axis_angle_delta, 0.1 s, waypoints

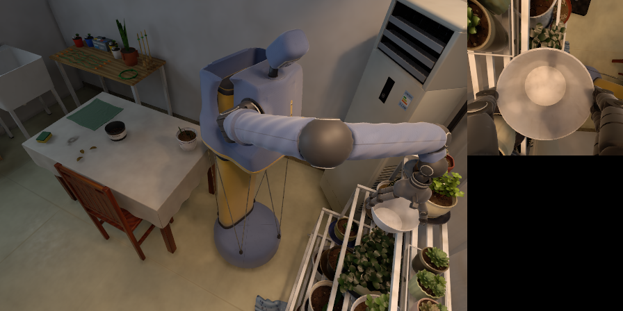R 724 0 1259, 0 1 -100, -93 -37 0, 152, tips 0 -94 175, 15 92 177, -15 94 176. Base. Camera 717 -845 2140, -51 47 -72, 67 74 2

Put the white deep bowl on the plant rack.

position: 6.0 3.7 -1.0; rotation: 0.03 -0.99 -0.17 0.4; gripper: 15.0; thumb: 0.0 1.4 0.5; index: 0.0 -0.9 0.3; middle: 0.0 -1.2 0.4
base: 0.0 0.0 0.1
